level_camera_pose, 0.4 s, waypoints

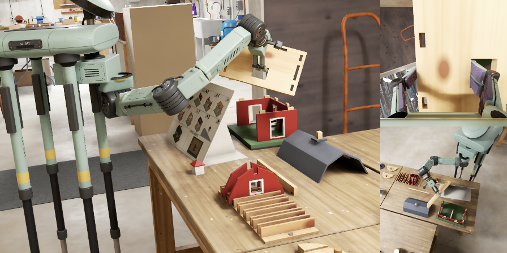R 271 246 1869, 29 51 81, -37 84 -40, 99. Base. Camera 614, -2 26 97, 100 7 0
R568562717529551581463584460099 B500500500

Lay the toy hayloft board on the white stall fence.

R582575733535577553438562451090
